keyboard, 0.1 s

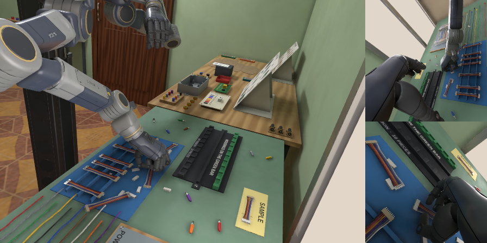R -35 490 642, 1 100 1, 100 -1 -5, 8, tips 18 30 106, 18 64 108, 6 43 74, -10 40 66, -21 39 60. L -91 172 941, 6 97 -25, -24 26 94, 96, tips 15 12 123, 21 -106 124, 4 -106 125, -13 -107 122, -28 -104 102. Base. Camera 490, 5 44 90, 99 -12 0

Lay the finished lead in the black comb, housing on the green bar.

-
